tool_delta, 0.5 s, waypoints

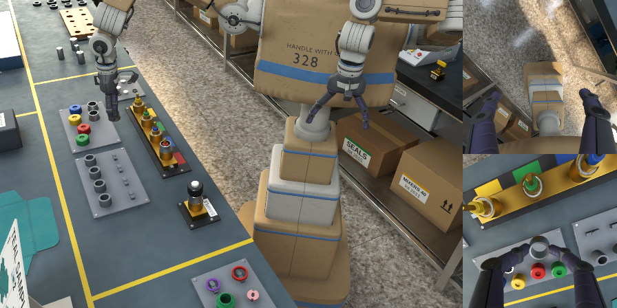R -339 753 1125, -1 100 0, 6 0 -100, 28, tips 0 -23 146, 0 21 146. L 305 635 940, 0 100 0, -99 0 15, 126, tips 0 75 146, 0 -74 147. Base. Camera 828, 2 63 78, 100 -4 0

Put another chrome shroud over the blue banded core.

R620560453500501500485t500511497i500485495 L500500500500500500500 B500500500
